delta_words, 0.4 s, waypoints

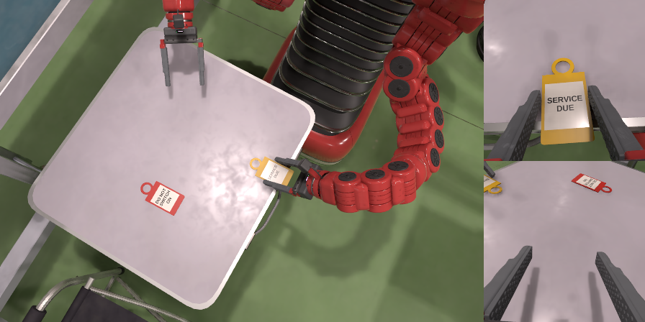R -155 941 459, 3 56 -83, -100 0 -4, 80. L 84 996 221, -66 67 35, 46 0 89, 59. Camera 1612, 0 97 24, 100 0 0

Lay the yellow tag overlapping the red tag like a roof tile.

R right 0 L up 26 away 1 tipaway 0 close 9
